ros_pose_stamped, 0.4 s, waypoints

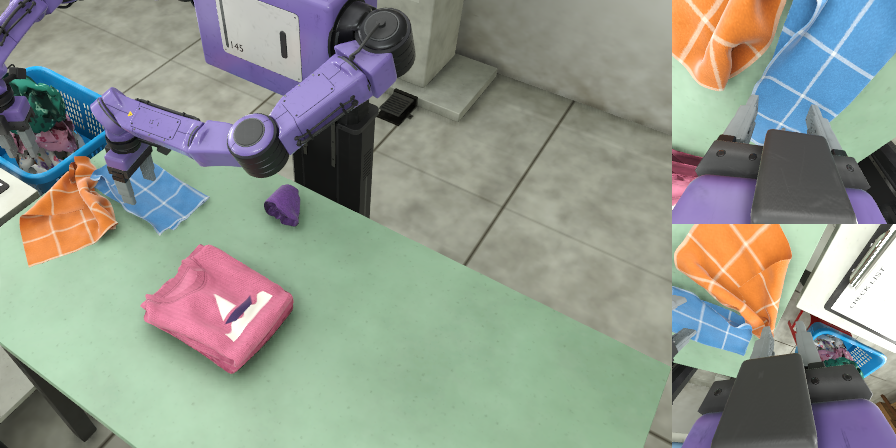R 480 -384 942, 0 0 -100, 58 -82 0, 34. L 367 -191 840, 3 0 -100, -97 -22 -3, 70. Base. Camera 924 706 1835, -54 -36 -76, -55 84 0
right_pose: {position: {x: 0.4798, y: -0.3835, z: 0.9422}, orientation: {x: -0.953, y: -0.304, z: 0.001, w: 0.001}}
right_gripper: {position: 0.0336}
left_pose: {position: {x: 0.3668, y: -0.1910, z: 0.8405}, orientation: {x: -0.782, y: 0.623, z: -0.013, w: 0.007}}
left_gripper: {position: 0.0699}
base: {forward: 0.0000, left: 0.0000, turn_left: 0.000}

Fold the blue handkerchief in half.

right_pose: {position: {x: 0.4796, y: -0.3836, z: 0.9420}, orientation: {x: -0.953, y: -0.304, z: 0.001, w: 0.001}}
left_pose: {position: {x: 0.3597, y: -0.1951, z: 0.8398}, orientation: {x: -0.890, y: 0.456, z: -0.009, w: 0.004}}
left_gripper: {position: 0.0629}
base: {forward: -0.0001, left: 0.0000, turn_left: 0.000}
